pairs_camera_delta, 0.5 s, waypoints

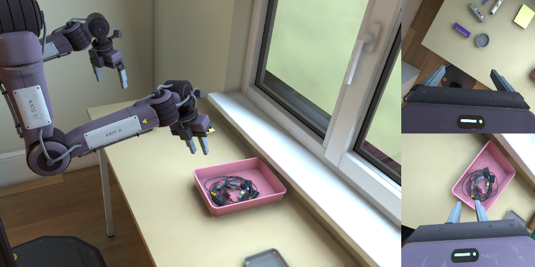R -4 48 1096, 27 75 60, 88 5 -46, 32. L -319 -188 1316, 7 78 62, 84 29 -45, 110. Base. Camera 822, 7 -82 -56

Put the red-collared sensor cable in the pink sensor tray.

R: position x=-20 y=-8 z=+1 rotation rx=+0.6 ry=-0.3 rz=+0.9 | L: position x=+1 y=+0 z=+1 | base forward=+0 left=+0 turn_left=+0.0
